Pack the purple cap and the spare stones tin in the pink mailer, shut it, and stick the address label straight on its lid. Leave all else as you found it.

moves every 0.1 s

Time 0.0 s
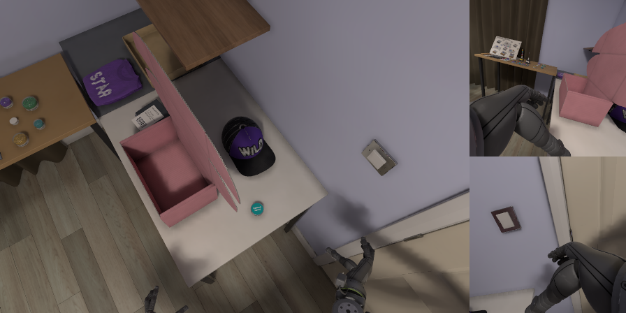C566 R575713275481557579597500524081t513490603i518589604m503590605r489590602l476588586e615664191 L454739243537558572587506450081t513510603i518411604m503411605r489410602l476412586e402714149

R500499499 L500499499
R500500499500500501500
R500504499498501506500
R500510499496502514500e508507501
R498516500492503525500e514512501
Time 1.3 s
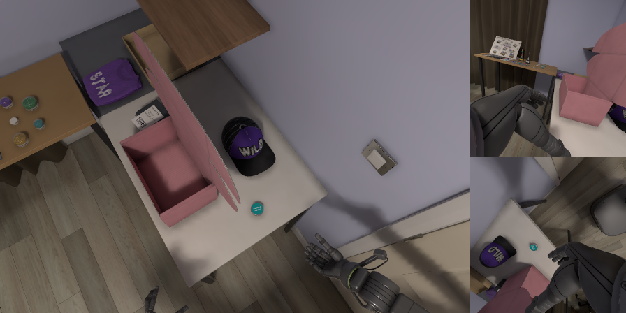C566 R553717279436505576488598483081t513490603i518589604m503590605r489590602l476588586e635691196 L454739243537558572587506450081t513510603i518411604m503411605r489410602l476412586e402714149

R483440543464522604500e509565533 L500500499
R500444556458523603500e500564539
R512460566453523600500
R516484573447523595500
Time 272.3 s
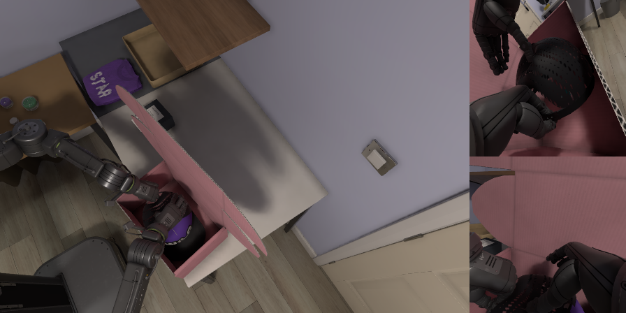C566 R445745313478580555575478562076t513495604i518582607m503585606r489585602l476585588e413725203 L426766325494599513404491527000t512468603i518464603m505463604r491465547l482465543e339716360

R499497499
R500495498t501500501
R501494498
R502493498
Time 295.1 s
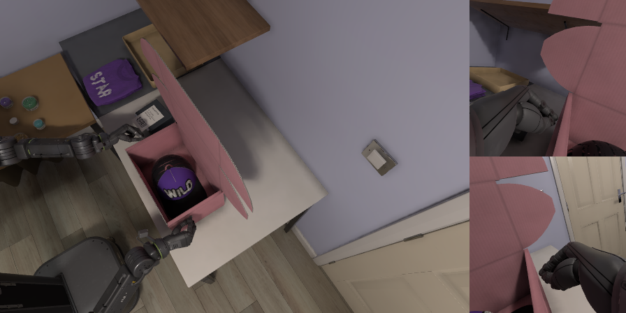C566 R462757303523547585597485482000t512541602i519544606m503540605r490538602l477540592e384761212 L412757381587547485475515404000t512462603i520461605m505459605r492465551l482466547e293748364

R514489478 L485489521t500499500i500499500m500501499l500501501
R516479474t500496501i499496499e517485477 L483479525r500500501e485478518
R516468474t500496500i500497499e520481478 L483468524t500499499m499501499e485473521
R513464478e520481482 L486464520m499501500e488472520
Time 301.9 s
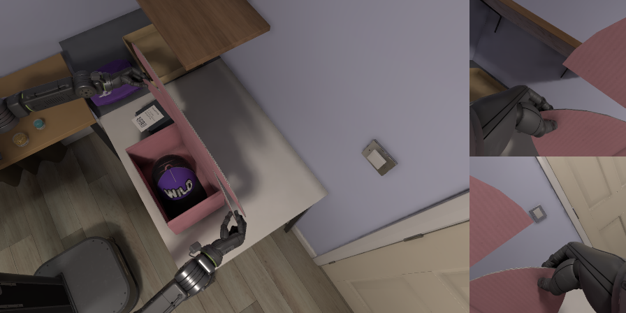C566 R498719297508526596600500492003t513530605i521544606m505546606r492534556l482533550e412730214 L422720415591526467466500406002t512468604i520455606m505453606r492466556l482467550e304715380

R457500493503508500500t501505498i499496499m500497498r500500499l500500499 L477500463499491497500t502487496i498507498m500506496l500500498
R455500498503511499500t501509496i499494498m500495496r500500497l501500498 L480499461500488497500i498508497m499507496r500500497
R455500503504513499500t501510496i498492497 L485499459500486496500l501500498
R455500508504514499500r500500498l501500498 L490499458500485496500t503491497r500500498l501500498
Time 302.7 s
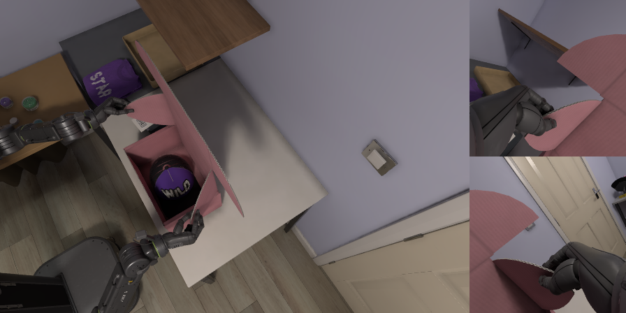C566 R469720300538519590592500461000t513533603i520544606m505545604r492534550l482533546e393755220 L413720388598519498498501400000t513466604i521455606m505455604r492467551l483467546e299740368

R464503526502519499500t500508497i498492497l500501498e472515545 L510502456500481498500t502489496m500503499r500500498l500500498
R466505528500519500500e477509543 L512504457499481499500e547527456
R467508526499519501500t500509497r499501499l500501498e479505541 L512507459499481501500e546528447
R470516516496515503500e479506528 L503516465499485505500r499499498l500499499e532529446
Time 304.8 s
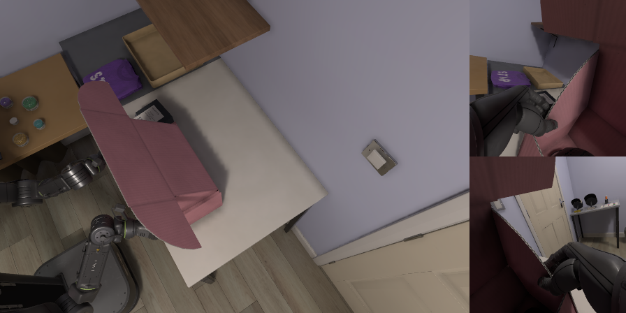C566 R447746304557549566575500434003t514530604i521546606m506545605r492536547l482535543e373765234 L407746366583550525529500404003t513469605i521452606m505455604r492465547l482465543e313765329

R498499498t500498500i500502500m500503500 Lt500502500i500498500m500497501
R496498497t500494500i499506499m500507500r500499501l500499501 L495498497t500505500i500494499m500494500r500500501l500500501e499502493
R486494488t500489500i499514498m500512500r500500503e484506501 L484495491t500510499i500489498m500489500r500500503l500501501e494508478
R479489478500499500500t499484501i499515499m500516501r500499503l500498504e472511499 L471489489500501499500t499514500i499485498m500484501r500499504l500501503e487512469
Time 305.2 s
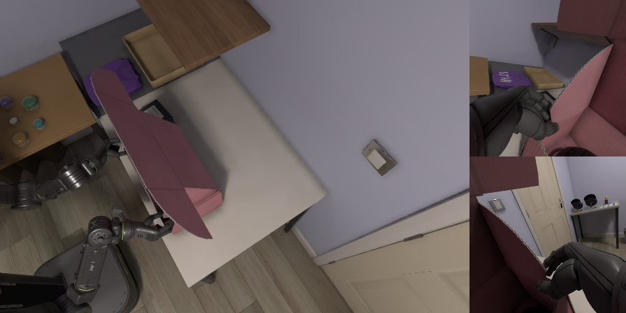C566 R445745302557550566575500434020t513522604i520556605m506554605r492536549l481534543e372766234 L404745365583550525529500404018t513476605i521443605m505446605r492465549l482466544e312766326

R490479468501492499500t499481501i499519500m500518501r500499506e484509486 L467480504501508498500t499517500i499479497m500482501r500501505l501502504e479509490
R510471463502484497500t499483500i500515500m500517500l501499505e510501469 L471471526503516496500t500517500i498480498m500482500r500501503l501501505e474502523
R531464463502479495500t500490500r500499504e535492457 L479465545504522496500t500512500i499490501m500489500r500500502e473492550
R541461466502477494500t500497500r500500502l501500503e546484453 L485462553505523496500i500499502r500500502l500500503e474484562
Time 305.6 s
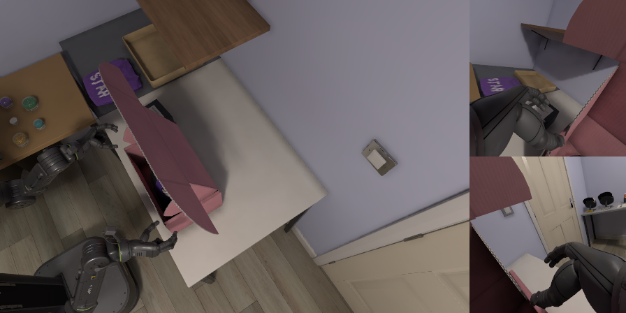C566 R448735290545547576586499449056t512504605i520573605m506573605r492534554l482533549e372767225 L395736373588547510510502401056t513494605i519423604m505427605r492466553l482467549e304767330

R543456466501479493500e548477454 L485457554506521497500e476477563
R539453464500481493500r500500501l500500501 L482454551506519497500r500500502e477471561
R534450462499483492500 L478450547507517497500
R530448462499485491500 L477448543509515498500r500500501
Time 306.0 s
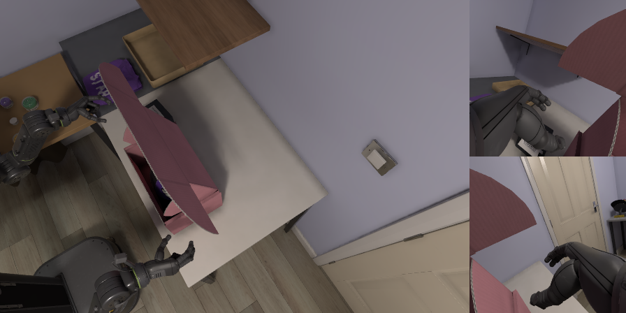C566 R462719278530544584595490471056t512505605i520574605m506574605r492534555l482533550e388758209 L389720391590544493487510401056t513495605i520426605m505427606r492466555l482467550e296758351

R525446464498486489500 L476445538511514498500
R521443467497486488500 L478443532513514499500
R518439476495486487500 L485439525514515500500
R516435486493485486500 L494435518516515501500
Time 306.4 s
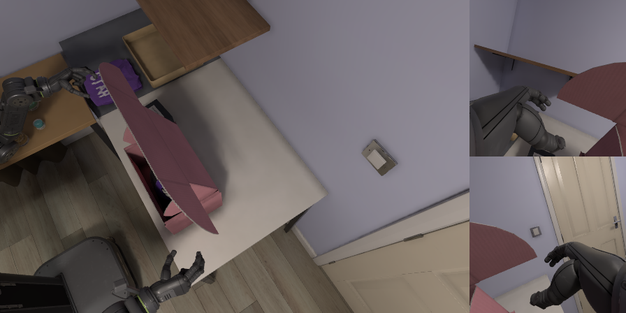C566 R469699268522545587596475488056t512505605i520574605m506574605r492534555l482533550e399745198 L383700402588545484470525408056t513495605i520426605m505427606r492466555l482467550e290745366

R514435501492484485500 L507434511516516501500
R513437515492484485500 L518436504517516501500
R511444527492485486500 L528443497516515501500
R508451535493486487500 L534451493514514501500
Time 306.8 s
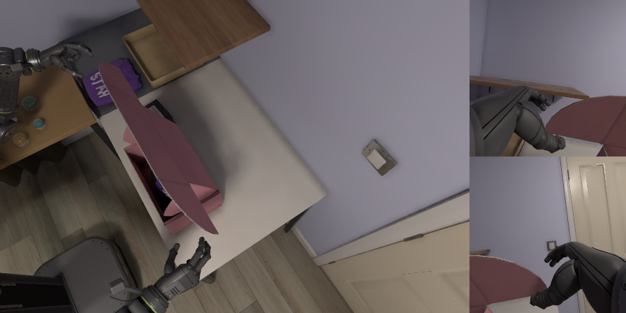C566 R474678273514551585591459510056t512505605i520574605m506574605r492534555l482533550e411727200 L390678403583551477454541422056t513495605i520426605m505427606r492466555l482467550e297728376

R505463534494489490500 L533462491511511501500
R503473529496492492500 L527472491509508500500
R501485518498495495500 L516484493
R499493509 L507493495
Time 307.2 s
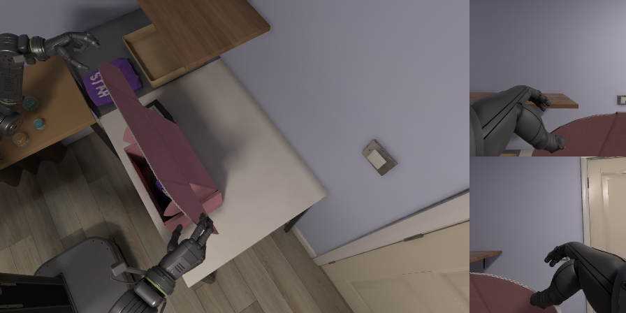C566 R476670282510554584585452521056t512505605i520574605m506574605r492534555l482533550e417717209 L398669401581553475447548431056t513495605i520426605m505427606r492466555l482467550e307718378

hold
hold
hold
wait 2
R499500500 L500500500
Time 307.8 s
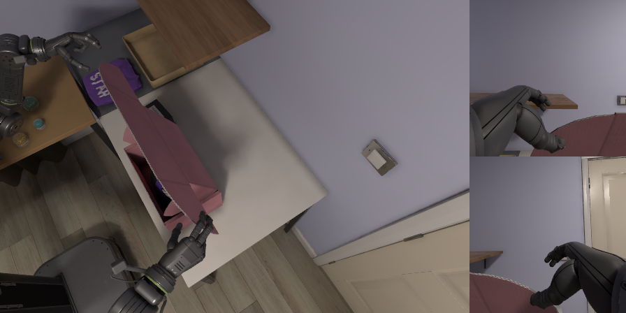C566 R476670282510554584585452521056t512505605i520574605m506574605r492534555l482533550e417717210 L399669400581553475447549431056t513495605i520426605m505427606r492466555l482467550e308718378

R500500500
L500500500
L499500500
hold
hold
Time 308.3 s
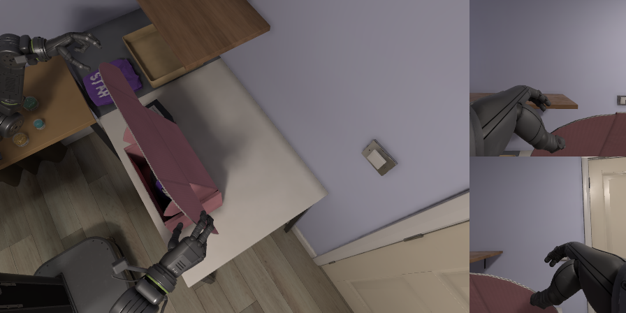C566 R476670283510554584585452521056t512505605i520574605m506574605r492534555l482533550e417717210 L399670401581553475447549431056t513495605i520426605m505427606r492466555l482467550e308718378

hold
Le494495503
L499499499e482488508
L499499499500501500500e472479512
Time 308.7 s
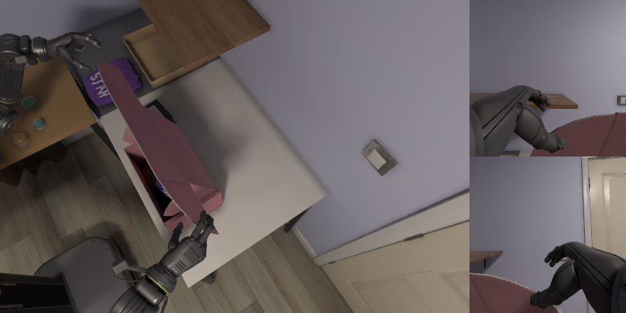C566 R476670283510554584585452521056t512505605i520574605m506574605r492534555l482533550e417717210 L399670401581553475447549431056t513495605i520426605m505427606r492466555l482467550e306716379

Le468473513
Le469471511
L498499500500500500500e472472508
R499500499 Le477471506
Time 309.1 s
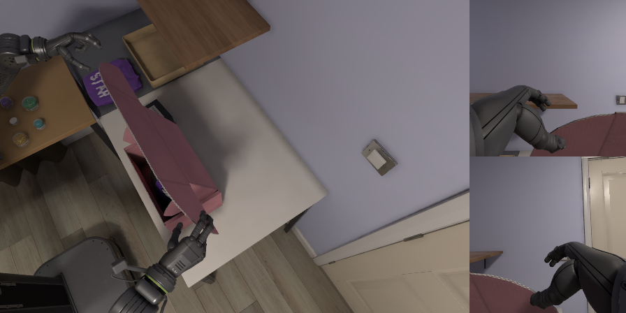C566 R476670283510554584585452521056t512505605i520574605m506574605r492534555l482533550e417717210 L399670401581554475446548431056t513495605i520426605m505427606r492466555l482467550e295707383

R499500499e500497495 Le481476504
Re501488482
Re500480470
Re499476466
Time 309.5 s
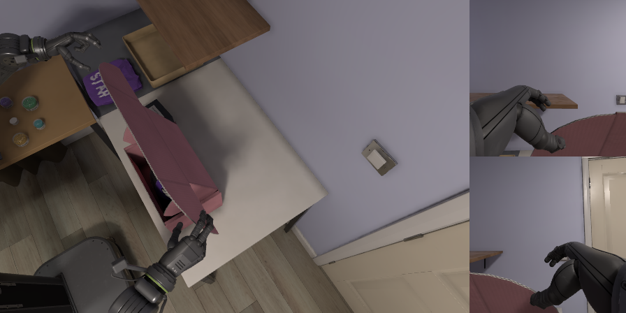C566 R476670283510554584585452521056t512505605i520574605m506574605r492534555l482533550e417714204 L399670401581553475446548431056t513495605i520426605m505427606r492466555l482467550e289701384

Re498472467
Re497472471 L499500499
R499499499e496470474
Re496471479
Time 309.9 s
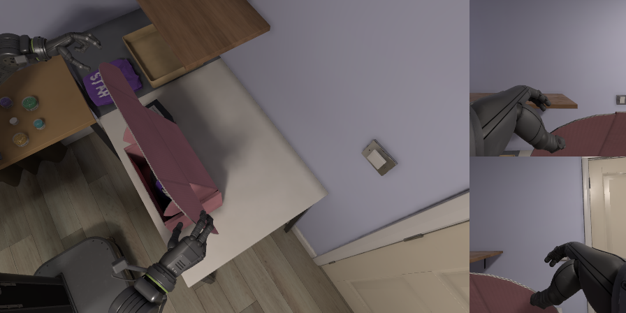C566 R476670283510554584585452521056t512505605i520574605m506574605r492534555l482533550e416704193 L399670401581553475446548431056t513495605i520426605m505427606r492466555l482467550e289701384

R498500499t500499499i500497500m500498500e495474481 L498500499t500499500i500502500m500502500
R489505499500501500500t500502499i500494500m500495500 L497505496500501500500t500496500i500505500m500505500
R479511501500502500500i500494500 L496511493
R480514507t500505500i500494500m500495500 L502515491500502500500i500505500m500505500
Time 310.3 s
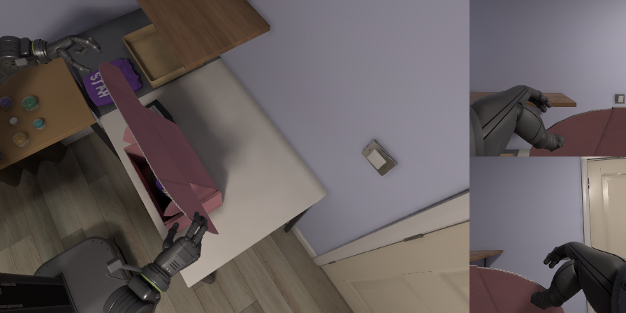C566 R473672283511554584585452519051t512506604i520569605m506570605r492534555l482533550e413698187 L398672400580553474446548431050t513493605i520430605m505430606r492466555l482467550e288702384

R488514514t500506500i500495500m500495500 L510514491t500497500i500505500m500505500
R498512517i500495500m500495500 L515512493t500497500i500505500m500505500
R501510516500500500500t500505500i500495500m500495500 L515510495t500496500i500505500m500506500
R501507511t500504500i500495500m500495500 L510507496t500496500i500505500m500506500
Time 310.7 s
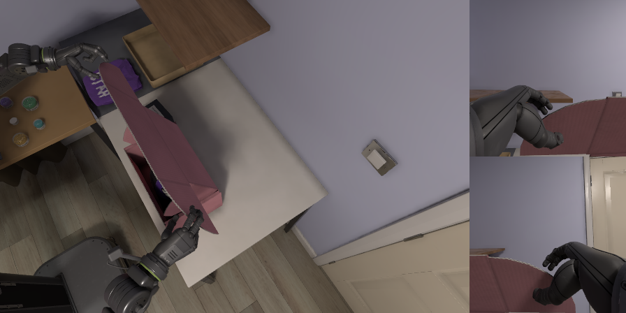C566 R471677289512554584586452519037t513513604i520562605m506564605r492534555l482533550e414700188 L403677397580554473445548432039t513489605i520436605m505437606r492466555l482467550e291704384

R499504506t500504500i500496500m500495500 L505503497t500496500i500505500m500506500
Rt500504500i500496500m500495500 L501501497t500495500i500505500m500506500
Rt500504500i500496500m500495500 Lt500495500i500505500m500506500
R499500500t500504500i500496500m500495500 L500500499t500495500i500506500m500506500
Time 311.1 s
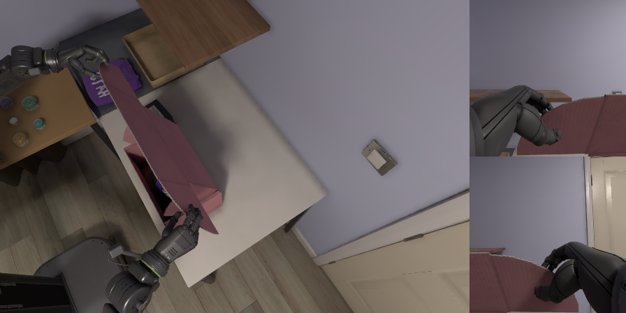C566 R471677290512553584586452519027t513517604i520557605m505558605r492534555l482533550e414701190 L404677397580554473445548432027t513483605i520443605m505445606r492466555l482467550e292704383

Rt500504500i500496500m500495500 Lt500495500i500506500m500506500
Rt500504500i500496500m500495500 Lt500494500i500506500m500506500
Rt500504500i500496500m500495500 Lt500494500i500506500m500506500
R497499498501500500500t500504500i500496500m500495500 L496500498500500499500t500494500i500506500m500506500
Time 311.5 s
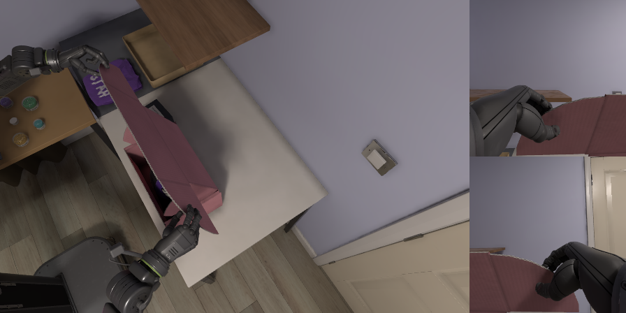C566 R471678290512553584586452519017t513522604i520552605m505552605r492534555l482533550e415701190 L405678397580554473445548432013t513477605i520450606m505452606r492466555l482467550e292704383

R495500497t500504500i500495500m500495500 L494501497t500494500i500506500m500506500
R493502495502500500500t500504500i500495500m500495500 L493502496500500498500t500494500i500506500m500506500
R491503495502500499500t500504500i500495500m500495500 L491503494499500498500t500494499i500506499m500504499
R483508492504500499500t500505500i500495500m500495500 L486508488499500496500t500494500m500501499
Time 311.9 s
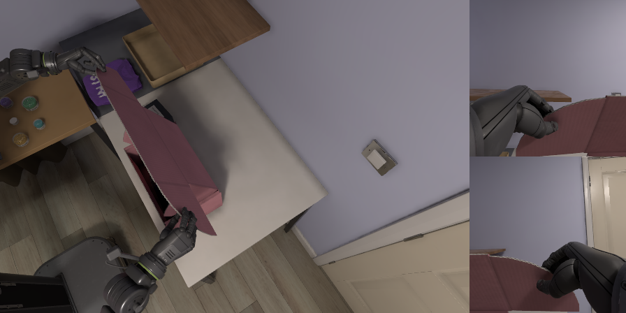C566 R469678289512551585585451518007t513526604i520546605m506546606r492534555l482533550e414702188 L402678395581552473446549432001t513471605i520457605m505457606r492466555l482467550e289705383

R474514490506500499500t500505500i500495500m500495500 L480513481498499494500t500496499m500503498
R466519488508501499500t500505500 L475519474498498492500t501493498i499503499m500506497r500500499l500500499
R462522488509503499500t500503500m500500499 L473522470497497491500t501489496i498505498m499509496r500500497l500500498
R461525489511505499500t500504499i499498499m499496498 L474525468497496489500t502489496i498505498l501500498
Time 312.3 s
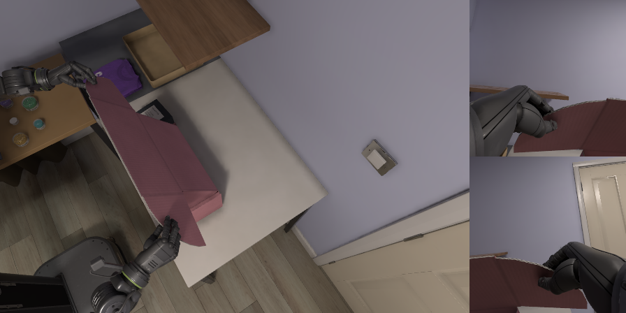C566 R458685285515543589585448510001t512530605i520543606m506545606r492534555l482533550e408707179 L394685388587543475453552429000t511469604i520458605m505457606r492466553l482467549e278709382

R462528490513507498500t501507497i498496498m499493496r500500498l500500498 L476528468496494488500t502488496i498505498m499509496l501500498e472529488
R462530492514508498500t502510496i498494497m499491495r500500498 L477529467496492487500t504489496r500500498l501500498e478540484
R462531493514510498500t502508497i498493497r500500498l501500498e482538492 L478530467496490486500t505490497i499506498r500500498e485551479
R463532493514512497500t502509497m499494497r500500498l501501498e482544499 L478531469496488486500i499507497r500500498l500500498e492564471
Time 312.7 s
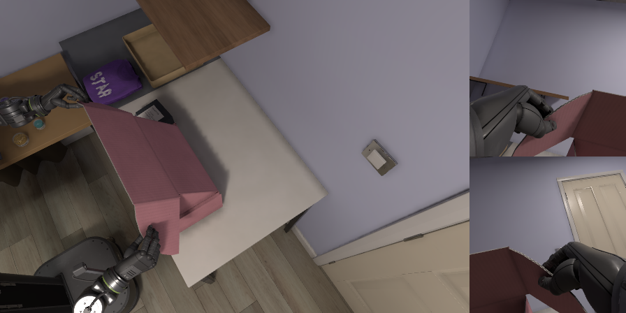C566 R445695282526528592584446493000t513531604i520543605m505542604r492534552l482533548e402717173 L386695377594528482469555422000t512469604i520457606m504458606r492466551l483467547e269721377

R464532493514514497500t501510497m499496499r500500498 L479532470497486486500e498573461
R466533494513516497500r500500498l500500498 L480533472497484487500t503488496m500506497r500500498l500500498
R468535495512517497500t500510496r500500498l500500498 L482534473497482488500
R470537496511518498500 L483536474497482489500
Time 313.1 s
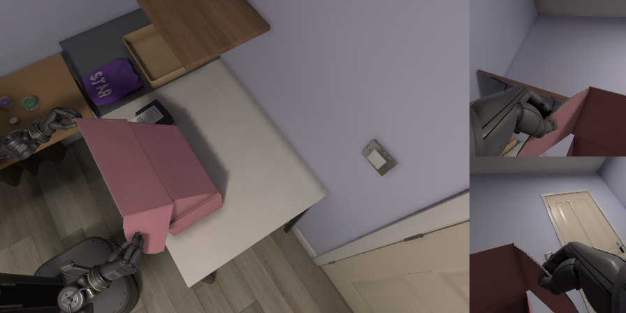C566 R434706280544513589578445469000t514531604i520544605m505541605r492534550l482533545e394735176 L379706368599513500493555417000t512470605i520458605m505459605r492466549l482467545e268746362

R471538496510518499500t499510496i499493497r500500498l500500498e464559528 L484537474497482490500m500505497r500499498l500499499e507562422
R472539497509517501500e462550526 L485538475496483492500e504549422
R474540498507515503500e457545524 L487539477494485495500e501536425
R477542499506512506500i498494498m500498499r500501499l500501499e447543523 L489540479492487497500e498525432
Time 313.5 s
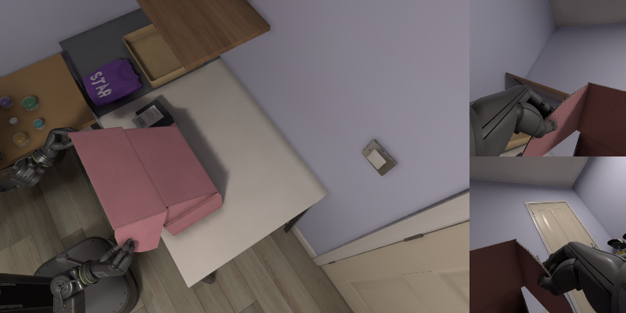C566 R426717279559505580571450451000t514530604i521544605m505541605r492534548l482533544e381754185 L374717362598505517512551415000t512470605i520458605m505459605r492465548l482466544e269765336

R479543500505510509500e440540522 L491542481490489499500r499499499l500499499
R481544500504509510500e445530518 L492543483489491500500
R483544500502508511500i497491496r499501499l500501499e449522514 L493543485488493502500
R486545501500505513500e454515510 L495543488488495504500
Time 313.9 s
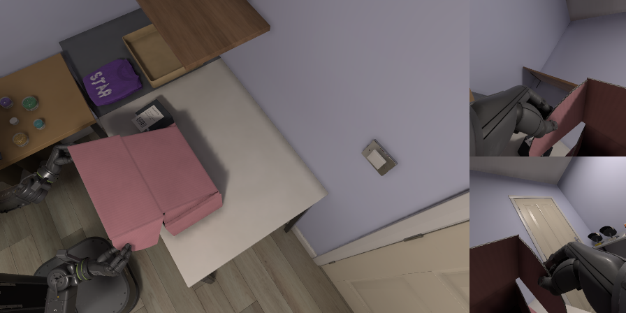C566 R420733278568508573569462439000t514531604i520545606m505541605r492535547l482535543e362765191 L371734356596508528523538411000t513470605i520458605m505459605r491465547l482465543e266769317

R489546501498503514500e462510506 L496544490488497507500
R491546502497501515500t498510497i498492497r500501500e474505501 L497544492488499509500
R494545502496500516500 L499545493487500511500
R496545503495499518500 L501544495486501512500
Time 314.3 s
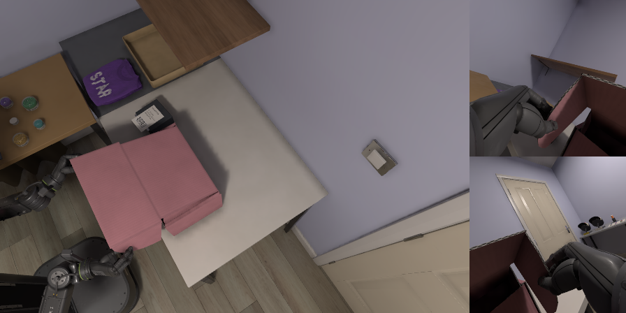C566 R417749278567521571574473439000t514531604i521545606m505541605r491536547l482535543e351768192 L370749354594522528521527406000t513470605i520458605m506459605r491465547l482465543e263769310

R498545503494499519500 L502544497486501513500
R501545504493499520500 L503543499485501513500e503501502
R503544505493500520500t497510496e487505511 L505543500485500514500e506502505
R503539505494500518500e488505513 L505538500486500513500e509503507
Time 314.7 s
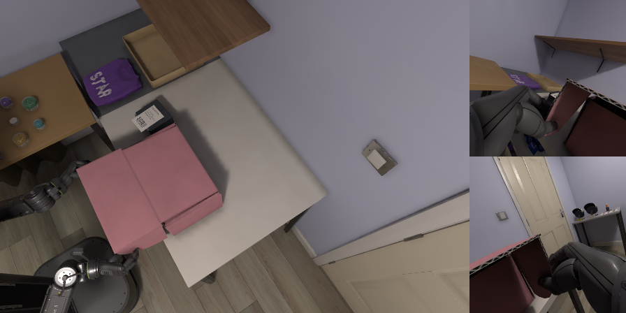C566 R417765279559541569579487440000t513530604i521544606m505541605r492536547l482535543e348769194 L371765353589540522518514403000t513470605i520457605m506458606r491465547l482465543e264769309

R503533504495500516500e492504511 L504532501488500512500
R501521502e499502506 L502520500491501508500
R501510501498499506500e501501503 L501509500
Ri497491497m500498499 L500502499498501502500
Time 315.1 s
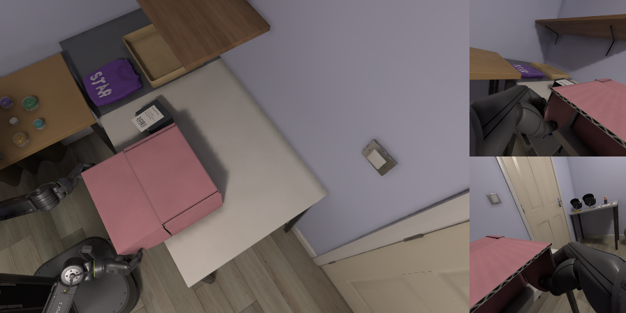C566 R418772280554550568581494441000t513530604i521544606m505542605r492536547l482535543e346770197 L372773354585550518517506402000t513470605i520457605m506458606r491465547l482465543e266770311

Lt503486495m499506497r500499500
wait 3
L499499500
L499498500
hold
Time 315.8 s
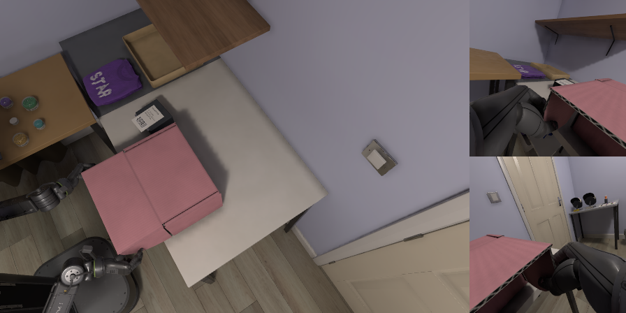C566 R417772280553550568581495441000t513530604i520544606m505542605r492536547l482535543e346770197 L372773354585550519518507402000t514470604i520457605m505458606r491464547l482465543e266770311

Rt497510497
hold
hold
Rt497512495i498489495m500497498 L500499497496501499500t502484494i497510496
R499500500499500500500t498519492i497486493m500494496 L501499496494501497500t503478491i496513494m499510494
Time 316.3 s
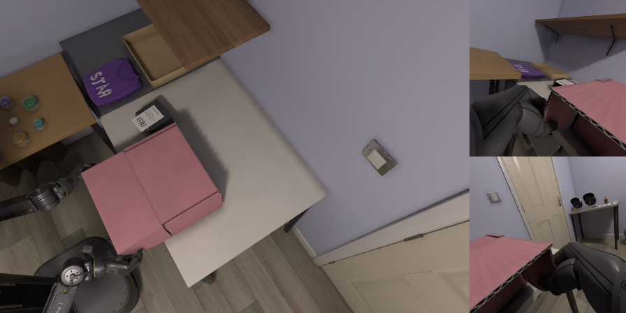C566 R417772280553550568581495441000t513530604i520544606m505542605r492536547l482535543e346770197 L372772353585550518518506402000t514470604i521457605m505458606r491464547l482465543e266770311

R500502500500500499500t498520491 L502501496494502496500m499511494
R501504501501500497500 L502503498496502495500t503478490
R502506501502500496500 L502505499499502495500i496513494m500510495e496499503
R502506502503499495500 L502506501500501495500e495498506
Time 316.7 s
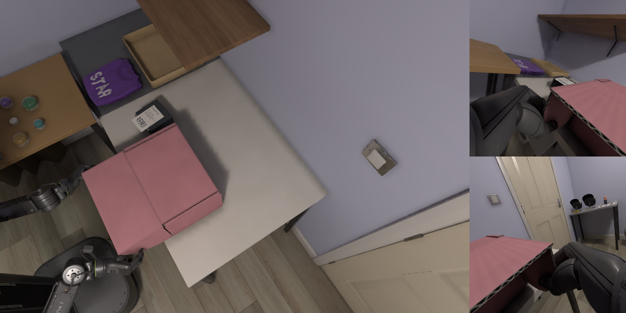C566 R418773280555548568580493440000t513531604i519543605m506542605r492536547l482535543e345770197 L373773352588545516517501402000t514470604i518457605m504458606r491464547l482465543e266770309

R502506502503499496500 L502505501501501495500e496498506
R501505502503499497500 L502504501500501495500
R501504502503499498500 L501503499499502496500
R501504503504499499500 L502502499498502497500t501478491i500513494
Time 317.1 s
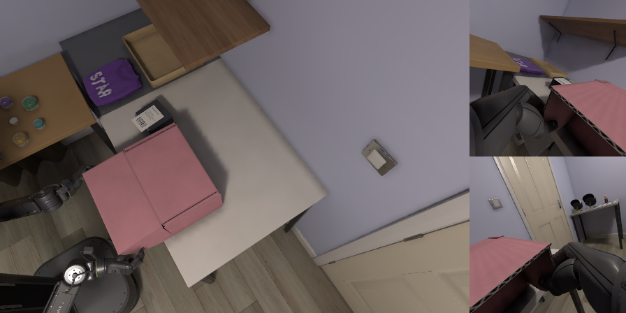C566 R418774281556543570580492441000t513531604i519543605m506542604r492536547l482535543e345769197 L374775353590540516517500402000t514469604i516458605m505458606r491464547l482465543e266770310

R501504503504499500500 L502502499498502497500e497499505
R501503503504499501500 L502501499498501497500e497499508
R501502503 L502501498498502497500t498477491i495510496m499509495
R500501503503499500500 L502500498498502497500
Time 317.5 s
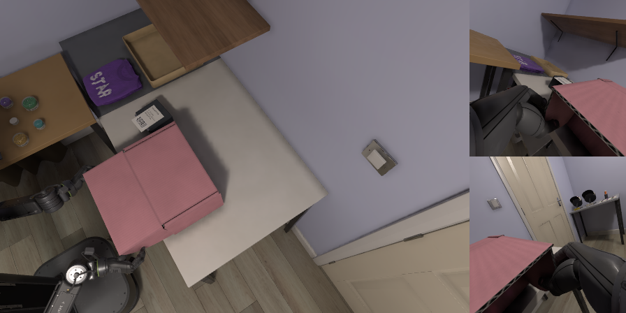C566 R419775282556541572580495440000t513531604i519543605m506542605r492536547l482535543e344770197 L375776353591538515517498402000t516470604i521457606m506458606r491464547l482465543e266770311

L501500498
L501499498499502498500t497479491i496513494m498512494
hold
hold
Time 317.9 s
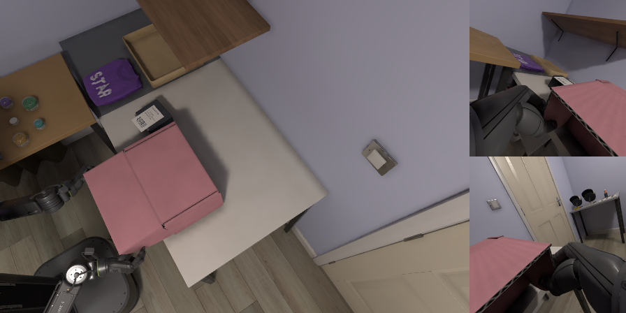C566 R418775282556540573580496440000t513531604i519543605m506542605r492536547l482535543e344770197 L375775352592537515517496402000t513469604i519456606m503457606r491464547l482465543e266770311

Rt497519492m499494498
Li498515493
R501501501500498499500 L501500499501502500500
R502501502 L502501499502502500500
R503501501499498498500 L501501500503502501500
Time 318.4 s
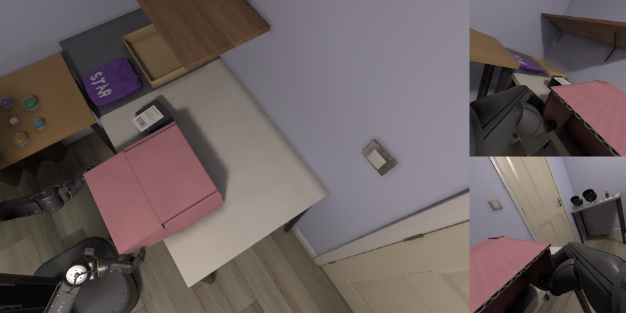C566 R419775282556540573581495441000t513531604i519543605m506542605r492536547l482535543e344769197 L375776353592536515517499401000t512469604i516456606m502458606r491464547l482465543e266770311

R503502501498499497500 L501501501503501501500
R503502500 L501501501503501501500
R503502500498500497500 L501501502502501500500
R503502500499500497500 L500501502502501500500
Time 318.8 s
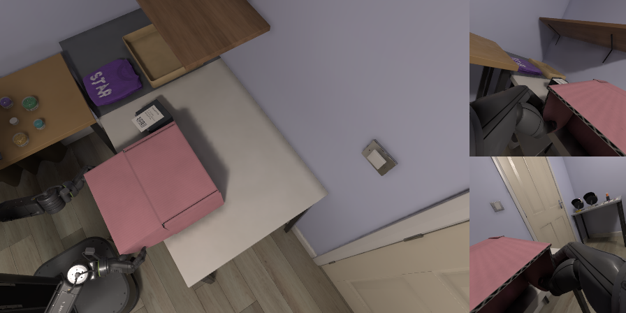C566 R419775282557539572580492441000t513530604i519543605m506542605r492536547l482535543e345769197 L375776353592536517517503401000t512469604i516457605m502459606r491464547l482465543e266770311

R503502500499500497500 L500501502502501500500t499479491i500515493m502509494
R503502499 L500500501502501500500
L500500501
R502501499499499499500 Li498513494m503507496
